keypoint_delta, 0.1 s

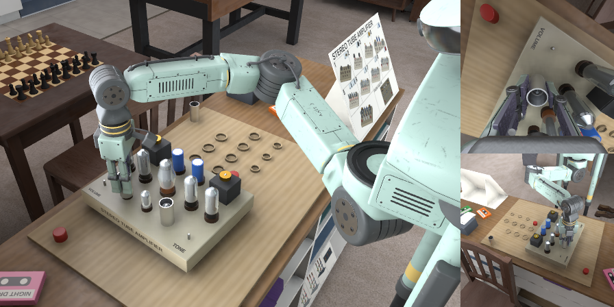R -220 668 726, 0 100 0, 12 0 99, 29. Base. Camera 785, 2 62 78, 100 -4 0

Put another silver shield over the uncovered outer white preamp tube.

R500503500501500509499500491 B500500500
